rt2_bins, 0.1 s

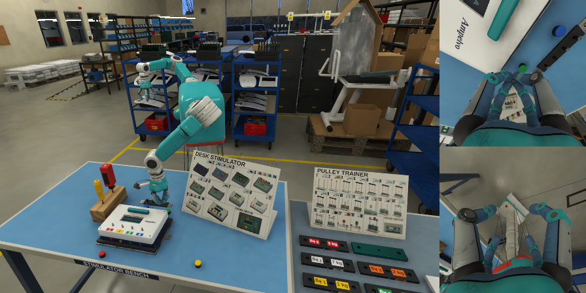R 359 -360 322, -1 0 -100, -100 -1 1, 72, tips 0 -43 123, 43 0 123, 0 43 123, -43 0 123. L 232 554 99, 0 -1 -100, 86 -52 0, 5, tips 0 10 123, 9 0 123, 0 -9 123, -10 0 123. Base. Camera 82 1438 800, -12 -88 -45, -99 15 -2

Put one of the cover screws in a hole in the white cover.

0 128 128 128 128 128 128 110 128 128 128 128 128 128 128 128 128 128 128 128 125 136 129 128 130 134 255 128 128 128 128 128 128 128 128 128 128 128 128 128 128 128
